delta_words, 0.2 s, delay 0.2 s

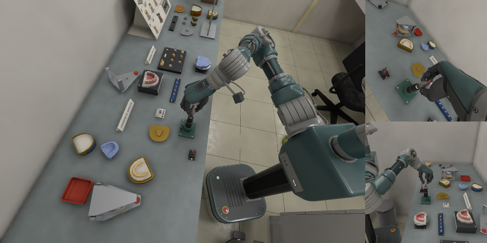R 93 536 357, 0 100 0, -97 0 -24, 13, tips 15 30 124, 24 58 126, 5 58 125, -10 43 56, -22 42 51. Base. Camera 693, 9 87 49, 99 -10 0

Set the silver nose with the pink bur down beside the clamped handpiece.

R left 4 up 12 away 40 close 13t502518494i498490496m500492496r500500500l500500500 B500500500
